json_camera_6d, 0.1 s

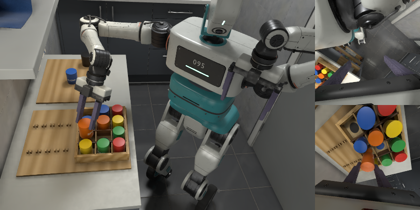R -276 68 1028, -29 89 34, 87 40 -30, 52. L 280 2 883, -10 72 68, 80 46 -38, 128. Base. Camera 911, 9 -72 -68
{"right": {"position": [-0.276, 0.068, 1.028], "rotation": [0.398, -0.209, 0.893, 0.869, 0.397, -0.295], "gripper": 0.052}, "left": {"position": [0.280, 0.002, 0.883], "rotation": [0.591, -0.510, 0.625, 0.801, 0.463, -0.379], "gripper": 0.128}, "base": [0.000, 0.000, 0.000]}

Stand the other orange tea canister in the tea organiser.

{"right": {"position": [-0.278, 0.083, 1.042], "rotation": [0.398, -0.208, 0.893, 0.870, 0.396, -0.295], "gripper": 0.041}, "left": {"position": [0.280, 0.002, 0.883], "rotation": [0.591, -0.510, 0.625, 0.801, 0.463, -0.379], "gripper": 0.128}, "base": [0.000, 0.000, 0.000]}
